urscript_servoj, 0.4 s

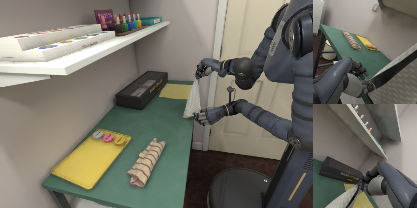R joints 18 1 -72 123 -68 -113 57, 405 -22 715, 59 -26 -77, 70 -31 64, 0, tips 15 40 126, 22 52 126, 5 51 126, -13 47 122, -27 49 109. L joints -16 -1 -50 93 93 73 -12, 390 18 513, 90 -24 -37, -26 -97 0, 17, tips 15 -30 124, 21 -64 125, 4 -61 126, -13 -62 122, -28 -65 109. Torso joints 785. Base. Camera 230 784 1021, 40 -77 -50, -90 -44 -6
servoj([0.3190, 0.0242, -1.2630, 2.1476, -1.1797, -1.9645, 0.9889]) # right
rq_move(255) # right
set_thumb([0.015, 0.040, 0.126]) # right
set_index([0.022, 0.052, 0.126]) # right
set_middle([0.005, 0.051, 0.126]) # right
set_ring([-0.013, 0.047, 0.122]) # right
set_little([-0.027, 0.049, 0.109]) # right
servoj([-0.2840, -0.0189, -0.8713, 1.6298, 1.6247, 1.2753, -0.2113]) # left
rq_move(209) # left
set_thumb([0.015, -0.030, 0.124]) # left
set_index([0.021, -0.064, 0.125]) # left
set_middle([0.004, -0.061, 0.126]) # left
set_ring([-0.013, -0.062, 0.122]) # left
set_little([-0.028, -0.065, 0.109]) # left
set_torso([0.785])
set_base([0.000, 0.000, 0.0000])

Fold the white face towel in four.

set_thumb([0.018, 0.070, 0.112]) # right
set_index([0.020, 0.034, 0.118]) # right
set_middle([0.005, 0.044, 0.122]) # right
servoj([-0.2577, -0.0185, -0.9076, 1.6113, 1.6429, 1.3266, -0.2023]) # left
rq_move(244) # left
set_thumb([0.015, -0.036, 0.124]) # left
set_index([0.021, -0.057, 0.125]) # left
set_middle([0.004, -0.051, 0.125]) # left
set_ring([-0.013, -0.052, 0.122]) # left
set_little([-0.028, -0.057, 0.109]) # left
set_base([0.000, 0.000, -0.0002])
